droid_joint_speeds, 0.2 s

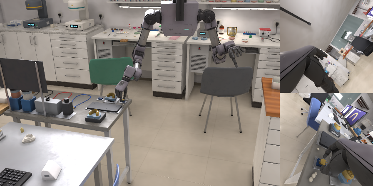R joints -15 19 99 -10 -55 43, 386 -436 25, -2 -7 -100, 86 -51 2, 14, tips 15 26 124, 22 67 126, 5 43 74, -11 40 66, -27 38 59. L joints 0 18 125 0 -35 0, 559 338 376, 80 19 -57, -60 25 -76, 96, tips 15 12 123, 26 -105 124, 5 -106 125, -16 -106 122, -40 -102 103. Torso joints 719. Base. Camera 2380 -146 958, -91 -7 -40, -6 100 -3

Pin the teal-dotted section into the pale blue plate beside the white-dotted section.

[0.12, -0.35, -0.19, -0.86, -0.07, -0.11, 0.85, 0.000, 0.000, 0.000, 0.000, 0.000, 0.000, 0.000, 0.000, 0.000, 0.000, 0.000, 0.000, 0.000, 0.000, 0.000, 0.00, 0.00, 0.00, 0.00, 0.00, 0.00, 0.00, 0.000, 0.000, 0.000, 0.000, 0.000, 0.000, 0.000, 0.000, 0.000, 0.000, 0.000, 0.000, 0.000, 0.000, 0.000, 0.000, 0.000, 0.000, 0.00]
